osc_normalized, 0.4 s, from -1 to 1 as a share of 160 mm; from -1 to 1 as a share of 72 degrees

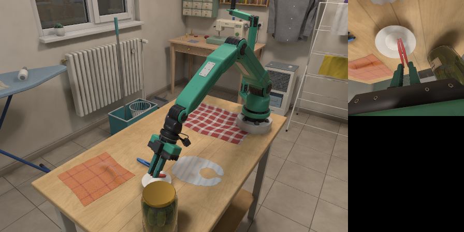R 548 378 84, 43 30 -85, -57 82 0, 15. Camera 584 1046 673, -14 -87 -48, -99 15 0

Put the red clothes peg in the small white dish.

[0.042, 0.026, -0.142, 0.000, 0.000, 0.000, 0.74]
